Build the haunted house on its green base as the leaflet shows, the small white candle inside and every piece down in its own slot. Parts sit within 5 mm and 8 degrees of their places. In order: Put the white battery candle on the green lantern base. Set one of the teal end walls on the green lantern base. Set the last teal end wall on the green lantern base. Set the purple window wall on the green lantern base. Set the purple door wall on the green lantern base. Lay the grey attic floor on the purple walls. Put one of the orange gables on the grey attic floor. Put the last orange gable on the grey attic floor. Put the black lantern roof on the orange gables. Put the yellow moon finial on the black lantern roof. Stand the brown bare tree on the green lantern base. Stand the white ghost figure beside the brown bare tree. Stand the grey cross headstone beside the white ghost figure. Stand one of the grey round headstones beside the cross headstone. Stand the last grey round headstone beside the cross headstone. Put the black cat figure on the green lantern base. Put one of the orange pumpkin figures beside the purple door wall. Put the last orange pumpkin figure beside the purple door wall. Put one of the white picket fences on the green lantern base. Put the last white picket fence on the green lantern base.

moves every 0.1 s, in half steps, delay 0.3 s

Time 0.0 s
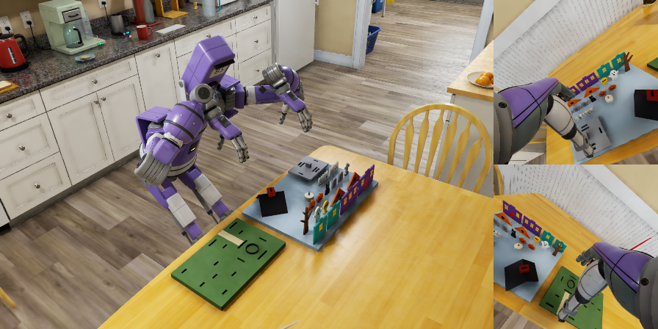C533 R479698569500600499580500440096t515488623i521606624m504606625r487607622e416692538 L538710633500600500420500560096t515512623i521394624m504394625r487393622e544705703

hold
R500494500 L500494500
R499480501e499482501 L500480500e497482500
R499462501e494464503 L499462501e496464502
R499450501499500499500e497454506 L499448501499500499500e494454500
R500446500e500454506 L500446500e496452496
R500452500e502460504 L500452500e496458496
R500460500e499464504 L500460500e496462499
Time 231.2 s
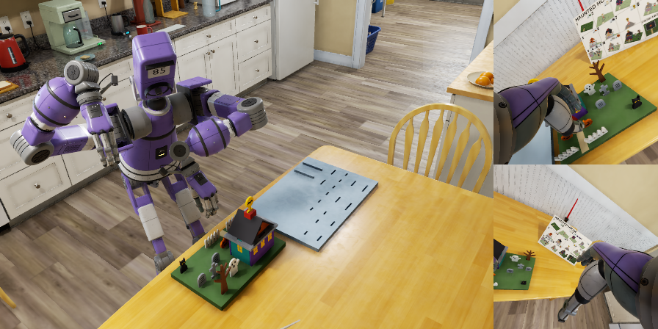C533 R397654508500600500543500410096t515488623i521606624m504606625r487607622e333657525 L454733532502600498425503566022t515472624i523435625m507435625r490460566e498672588

done
